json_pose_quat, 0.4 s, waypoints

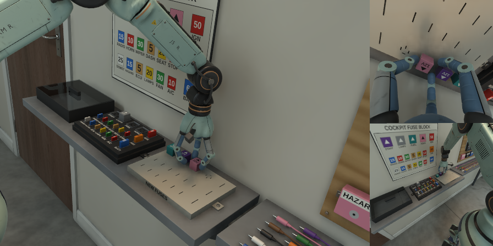R 445 -363 41, 0 0 -100, 27 96 0, 41, tips 0 -37 147, 20 12 147, -22 13 146. Base. Camera -297 -698 552, 80 40 -44, 49 -86 11
{"arm": {"position": [0.445, -0.363, 0.041], "rotation": [0.001, -0.136, -0.991, 0.001], "gripper": 0.041, "thumb": [0.000, -0.037, 0.147], "index": [0.020, 0.012, 0.147], "middle": [-0.022, 0.013, 0.146]}, "base": [0.000, 0.000, 0.000]}

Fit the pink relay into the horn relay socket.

{"arm": {"gripper": 0.037, "thumb": [0.000, -0.037, 0.146], "index": [0.014, 0.008, 0.147]}}
